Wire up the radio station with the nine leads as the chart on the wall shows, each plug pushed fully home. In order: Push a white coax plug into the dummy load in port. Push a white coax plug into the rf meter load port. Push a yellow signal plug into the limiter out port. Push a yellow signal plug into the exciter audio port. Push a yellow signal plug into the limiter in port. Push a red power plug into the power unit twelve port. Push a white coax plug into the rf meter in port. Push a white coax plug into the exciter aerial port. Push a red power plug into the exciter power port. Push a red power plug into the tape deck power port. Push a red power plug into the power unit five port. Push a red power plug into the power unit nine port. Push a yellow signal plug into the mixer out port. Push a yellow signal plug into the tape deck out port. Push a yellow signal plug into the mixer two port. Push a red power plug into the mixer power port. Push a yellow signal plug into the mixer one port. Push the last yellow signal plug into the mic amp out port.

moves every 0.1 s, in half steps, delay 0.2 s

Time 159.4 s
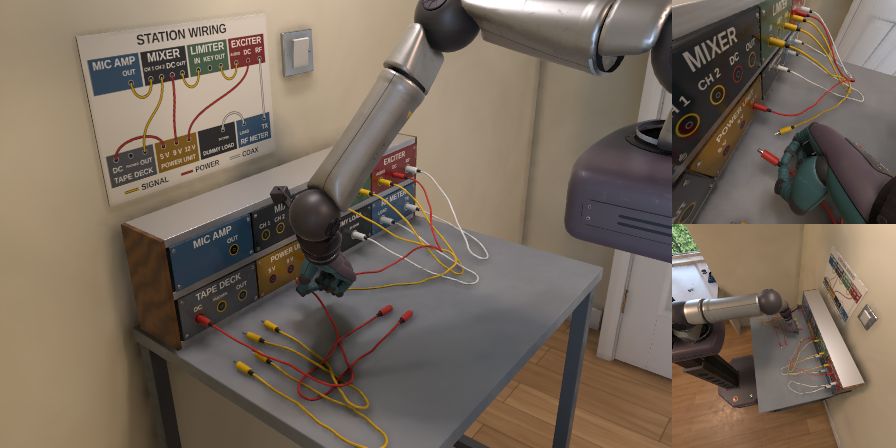C524 R483642484456589509568526569000t517538606i519552608m507545562r490543555l478542551e544525482

R473514516
R485508508499500502500
hold
hold
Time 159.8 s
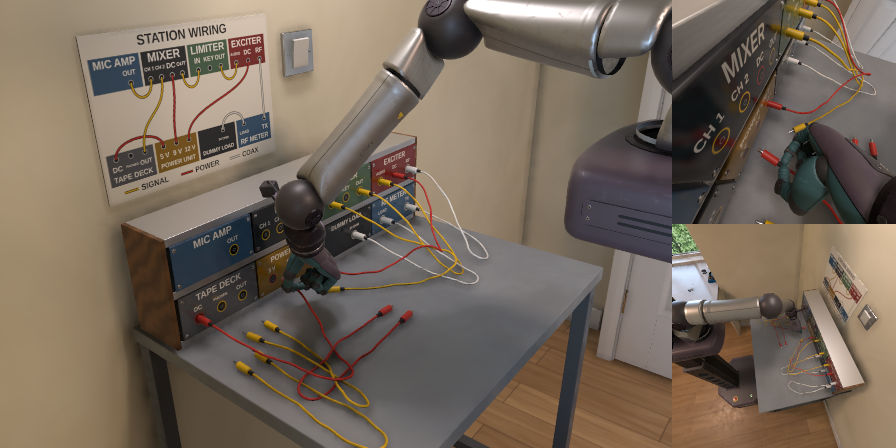C524 R478644487455589505568531567000t517538606i519552608m507545562r490543556l478542551e544528482

hold
R504500501500494500500
R503500503500486500500
R505500504500476503500
R505500504500468503500
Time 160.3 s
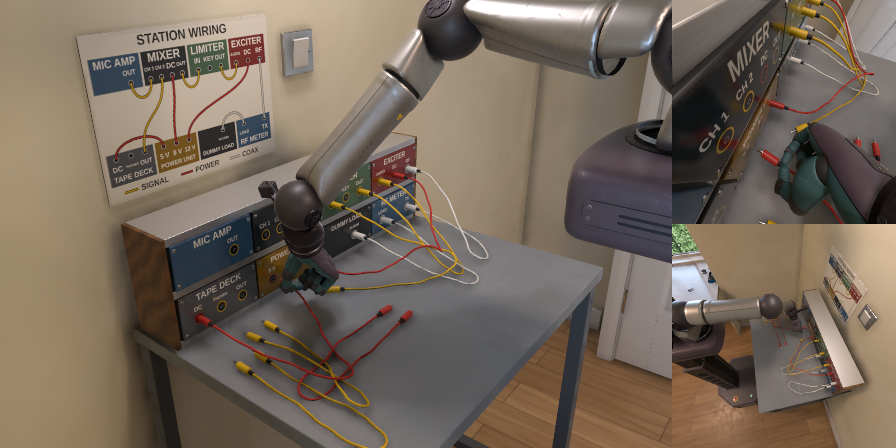C524 R477644488454589503565531570000t517538606i519552608m507545562r490543556l478542551e544528483

R505498504500470503500
R503498503500476503500
R502498501500484503500
hold
